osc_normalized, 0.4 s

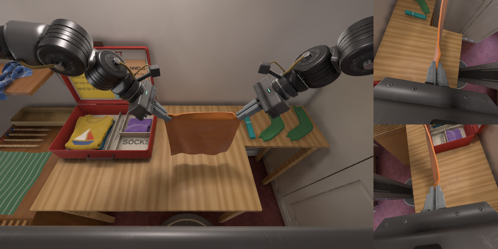R 443 -175 330, -1 61 -79, 100 0 -1, 3. L 443 67 321, 0 -61 -79, -100 0 0, 3. Base. Head 0 52. Camera 125 1 686, 62 0 -79, 0 -100 0

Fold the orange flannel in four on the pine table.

[-0.019, -0.063, -0.164, -0.009, -0.014, -0.013, 0.92, -0.018, -0.052, -0.180, 0.020, -0.009, -0.006, 0.96, 0.000, 0.000, 0.000, 0.000, 0.000]
